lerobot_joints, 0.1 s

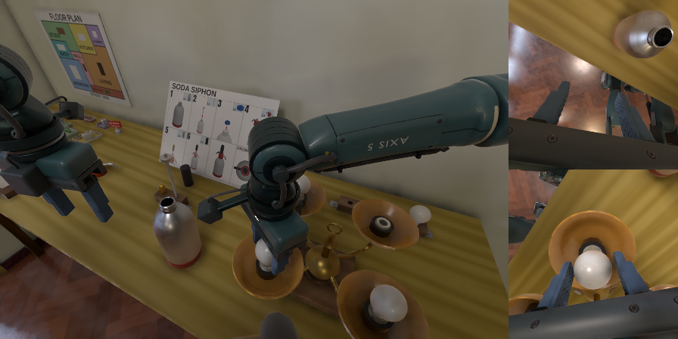R joints 106 15 -101 115 -80 78 -26, 328 3 176, 1 1 -100, 84 55 2, 54. L joints 122 75 -106 128 -75 97 -133, 331 302 247, 0 0 -100, -9 -100 0, 62. Torso joints 350. Base. Camera 114 8 529, 77 7 -63, 9 -100 0
{"right_j1.pos": 105.6, "right_j2.pos": 15.4, "right_j3.pos": -100.9, "right_j4.pos": 115.4, "right_j5.pos": -79.9, "right_j6.pos": 77.5, "right_j7.pos": -25.8, "right_grip.pos": 49, "left_j1.pos": 122.2, "left_j2.pos": 75.5, "left_j3.pos": -105.9, "left_j4.pos": 128.0, "left_j5.pos": -74.7, "left_j6.pos": 97.3, "left_j7.pos": -132.8, "left_grip.pos": 56, "t1.pos": 350.4, "forward.pos": 0.0, "left.pos": 0.0, "turn_left.pos": 0.0}

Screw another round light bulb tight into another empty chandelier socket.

{"right_j1.pos": 103.5, "right_j2.pos": 15.7, "right_j3.pos": -98.9, "right_j4.pos": 115.2, "right_j5.pos": -81.1, "right_j6.pos": 79.8, "right_j7.pos": -56.0, "right_grip.pos": 49, "left_j1.pos": 122.2, "left_j2.pos": 75.5, "left_j3.pos": -105.9, "left_j4.pos": 128.0, "left_j5.pos": -74.6, "left_j6.pos": 97.3, "left_j7.pos": -132.8, "left_grip.pos": 56, "t1.pos": 350.3, "forward.pos": 0.0, "left.pos": 0.0, "turn_left.pos": 0.0}
